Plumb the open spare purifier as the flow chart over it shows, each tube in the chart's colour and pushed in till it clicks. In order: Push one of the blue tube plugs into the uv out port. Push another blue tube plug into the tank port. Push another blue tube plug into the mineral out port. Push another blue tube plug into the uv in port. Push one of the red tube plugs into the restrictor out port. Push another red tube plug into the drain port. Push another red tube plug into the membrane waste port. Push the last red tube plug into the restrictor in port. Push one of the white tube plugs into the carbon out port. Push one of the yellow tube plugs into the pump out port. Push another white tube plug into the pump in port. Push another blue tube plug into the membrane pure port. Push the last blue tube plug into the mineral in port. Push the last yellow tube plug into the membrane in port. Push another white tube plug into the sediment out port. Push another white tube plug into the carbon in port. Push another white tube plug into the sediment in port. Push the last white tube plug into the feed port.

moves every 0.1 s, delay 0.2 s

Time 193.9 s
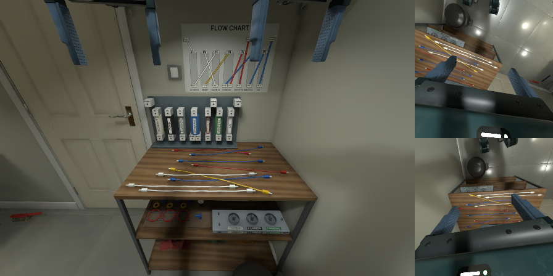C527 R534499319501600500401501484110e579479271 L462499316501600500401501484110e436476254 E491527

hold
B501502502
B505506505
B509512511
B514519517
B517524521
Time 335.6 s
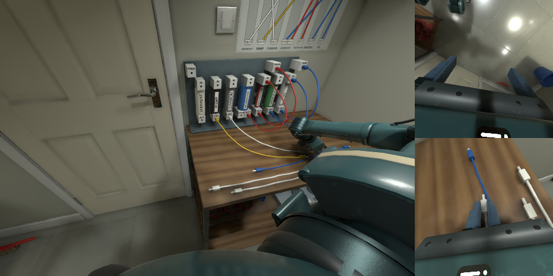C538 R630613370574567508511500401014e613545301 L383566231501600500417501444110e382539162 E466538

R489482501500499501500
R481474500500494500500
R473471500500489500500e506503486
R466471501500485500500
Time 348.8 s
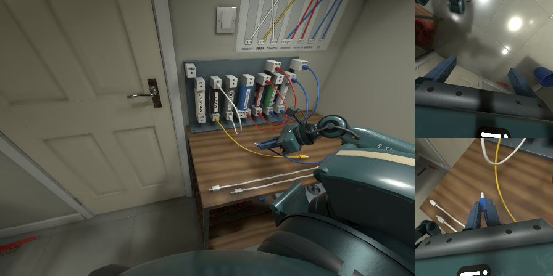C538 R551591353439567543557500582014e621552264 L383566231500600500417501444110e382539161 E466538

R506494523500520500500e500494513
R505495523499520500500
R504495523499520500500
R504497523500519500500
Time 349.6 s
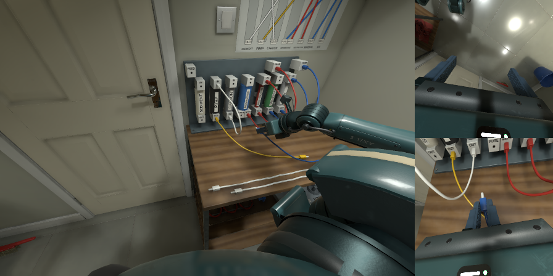C538 R554587373472568568592500539014e620547278 L383566231501600500417501444110e382539161 E466538

R496505550500506500500
R494510552
R494517550
R494521546
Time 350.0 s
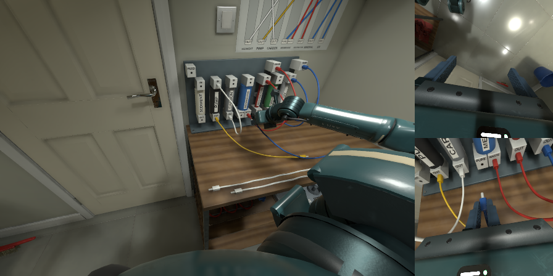C538 R553588392481567571597500525014e615545296 L383566231501600500417501444110e382539161 E466538

R494521541
R494517534
R495510525
R496505518
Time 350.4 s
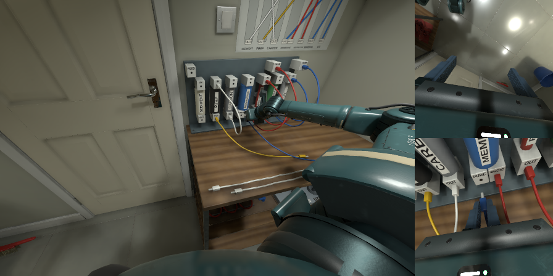C538 R550596411481568571597500525014e606543312 L383566231501600500417501444110e382539161 E466538

R498501510
hold
hold
hold
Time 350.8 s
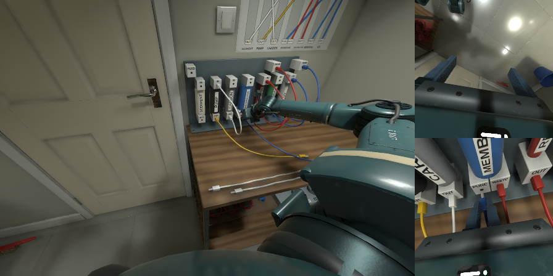C538 R549598418481567571597500525014e600543318 L383566231501600500417501444110e382539161 E466538

hold
R500501501
R500502503501501500500
R499502506
R498500507
R498500508
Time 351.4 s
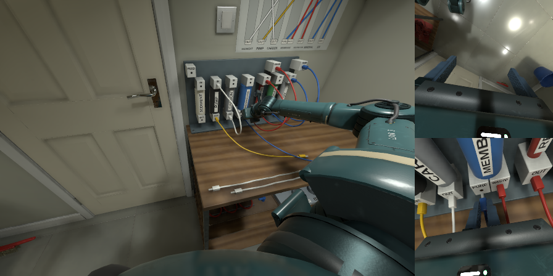C538 R549599419482567572597500525014e599544319 L383566231501600500417501444110e382539161 E466538

R498500508
R498501507
hold
hold
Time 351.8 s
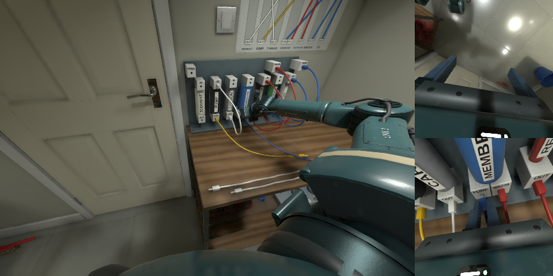C538 R548598421482567572597500525014e598544321 L383566231501600500417501444110e382539162 E466538

hold
R499501506501500501500e496496504 Le499500500
R497501510
R497501512501500500500
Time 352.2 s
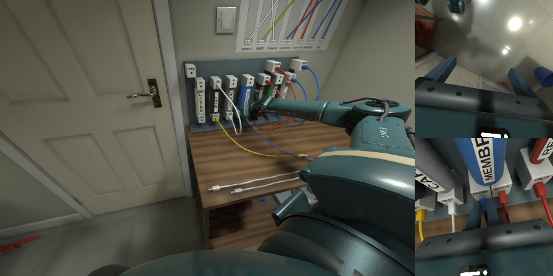C538 R548598422482567572597500525014e597543322 L383566231501600500417501444110e382539162 E466538

R497500513
R497500514
R497500514
R497500513502500501500
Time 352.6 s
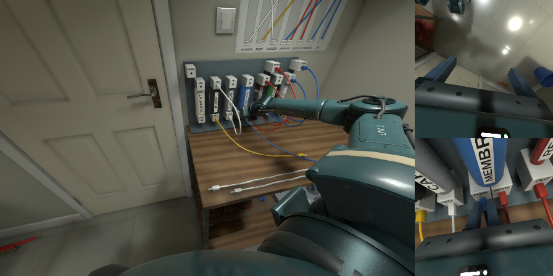C538 R547599423482568571597500525014e596542323 L383566231501600501417501444110e382539162 E466538

R497500513
R497499513501500500500
R496499513
R496499514502500500500
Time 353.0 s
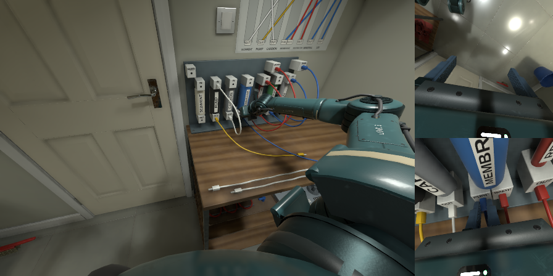C538 R547598424482568571597500525014e595542324 L383566231501600501417501444110e382539162 E466538

R496499514502500501500
hold
R497499513
R499500506504500501500
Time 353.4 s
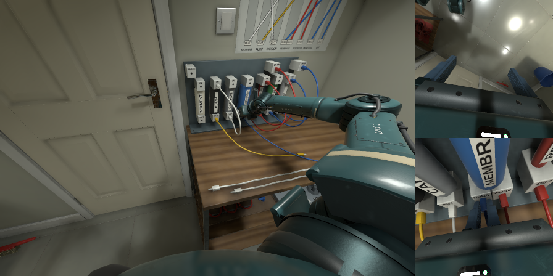C538 R547598425483570569597500525014e594542325 L383566231501600501417501444110e382539162 E466538

R500500498506500501500
R500500497
R499500497502499501500
hold
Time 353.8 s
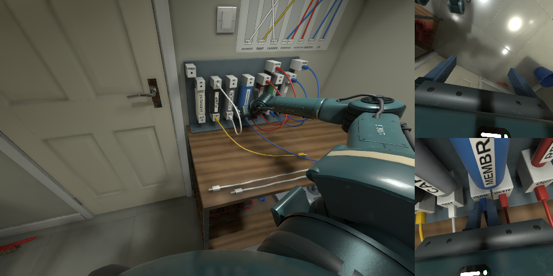C538 R548598423482568571597500524014e596542322 L383566231501600500417501444110e382539161 E466538

hold
R500500499500500500513
R501499498
R503495491
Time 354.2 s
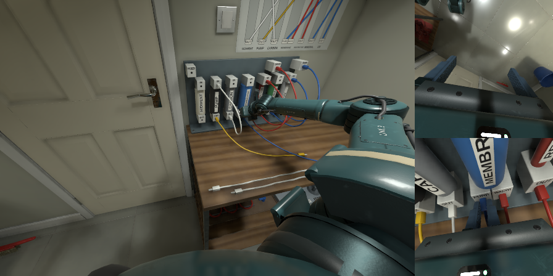C538 R548598423482567572597500525014e596542322 L383566231501600500417501444110e382539161 E466538

R505490482
R507489471500503500500
R509490462500507500500
R510493457500512500500
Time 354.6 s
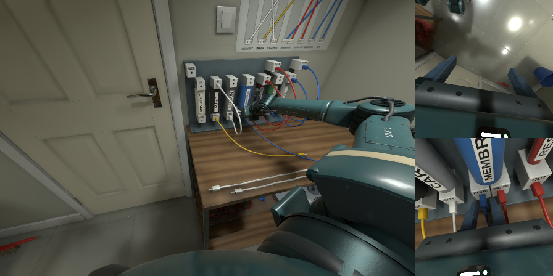C538 R549596418482567572597500524027e602543317 L383566231501600500417501444110e382539161 E466538

R511494455500516500500
R514496453499519500500
R516498454499519500500
R521499456500519500500e511505478
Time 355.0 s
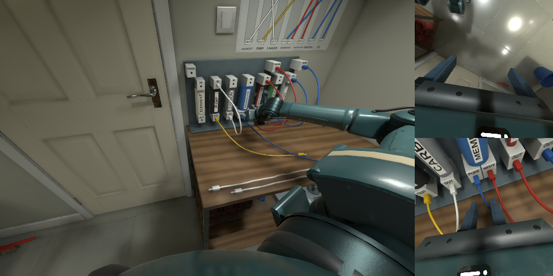C538 R553593402494567574600500509027e608544308 L383566231501600500417501444110e382539161 E466538

R525500460500519500500e510507479
R529500462499519500500
R532501464499519500500
R535502466499520500500
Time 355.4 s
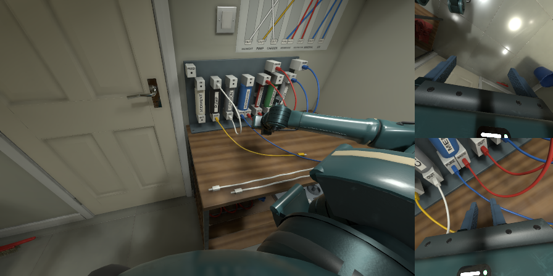C538 R563591381516566573598500478027e615546296 L383566231501600500417501444110e382539161 E466538

R537502468499520500500
R539502470500519500500
R540502471500519500500e506506473
R540502472499519500500
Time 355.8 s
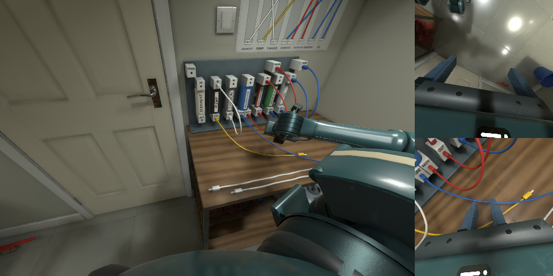C538 R576592369534567566589500454027e618547288 L383566231501600500417501444110e382539161 E466538

R540502473499519500500
R540502473500519500500
R541502473500519500500e502503474
R542502473499519500500e501503475
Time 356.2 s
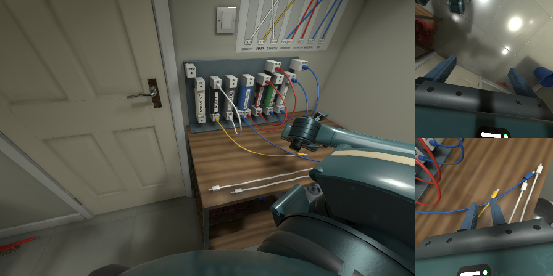C538 R595592355552567552570501429027e621548273 L383566231501600500417501444110e382539161 E466538

R542503474499519500500e501503475
R543503474500519500500e500496477
R540504479500518500500e500489486
R532507493500519499500e502483508
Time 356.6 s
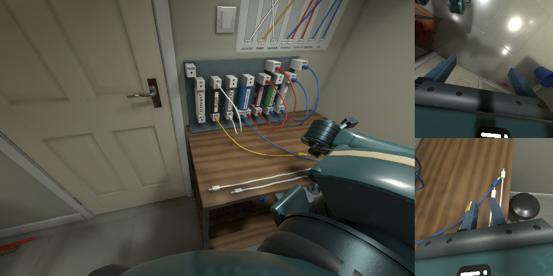C538 R613593344565568535548500412027e621549263 L383566231501600500417501444110e382539161 E466538

R521512510500518500500e500489533
R507515522500516500500
R498517526500514500500
R498517520500509500500
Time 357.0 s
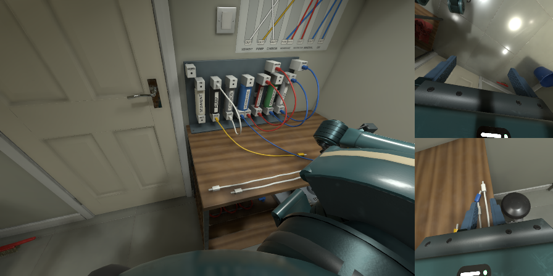C538 R625597342571567519526500403027e621545267 L383566231501600500417501444110e382539162 E466538

R502516512500504500500
R503510504500501500500
hold
hold
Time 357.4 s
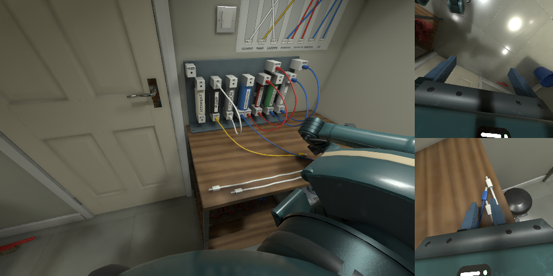C538 R626604350574567508511500401027e619545283 L383566231501600500417501444110e382539161 E466538

hold
R508505500500504500500
R516511501500507500500
R519516501500508500500
